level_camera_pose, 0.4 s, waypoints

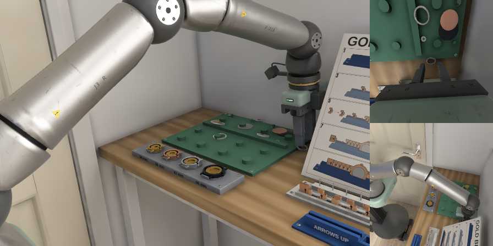R 241 379 845, 3 100 -1, 72 -2 70, 33. Camera 404, -3 35 94, 100 9 0
R560595461503600499572498570033

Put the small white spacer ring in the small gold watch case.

R560598461502600499571499570033
